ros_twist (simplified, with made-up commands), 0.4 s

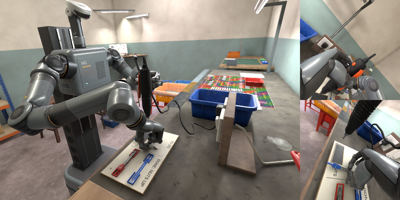R 604 -263 10, 0 -2 -100, 42 91 -2, 0, tips 17 34 108, 24 52 108, 6 45 64, -14 43 57. L 549 -165 220, 14 -99 -2, -99 -14 0, 40, tips 16 -18 124, 26 -75 124, 6 -75 125, -13 -39 59. Base. Camera 816 -664 370, -42 83 -37, 90 43 -5

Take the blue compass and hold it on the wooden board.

right_twist: {linear: {x: 0.000, y: 0.000, z: 0.000}, angular: {x: 0.00, y: 0.00, z: 0.00}}
right_gripper: {position: 0.000}
right_thumb: {thumb_x: 0.000, thumb_y: 0.000, thumb_z: 0.000}
right_index: {index_x: -0.003, index_y: 0.002, index_z: 0.002}
right_middle: {middle_x: 0.000, middle_y: 0.000, middle_z: 0.000}
right_ring: {ring_x: 0.000, ring_y: 0.000, ring_z: 0.000}
left_twist: {linear: {x: 0.000, y: 0.000, z: 0.000}, angular: {x: 0.00, y: 0.00, z: 0.00}}
left_gripper: {position: 0.025}
left_thumb: {thumb_x: 0.000, thumb_y: 0.000, thumb_z: 0.000}
left_index: {index_x: 0.000, index_y: 0.000, index_z: 0.000}
left_middle: {middle_x: 0.000, middle_y: 0.000, middle_z: 0.000}
left_ring: {ring_x: 0.000, ring_y: 0.000, ring_z: 0.000}
cmd_vel: {linear: {x: 0.000, y: 0.000}, angular: {z: 0.000}}
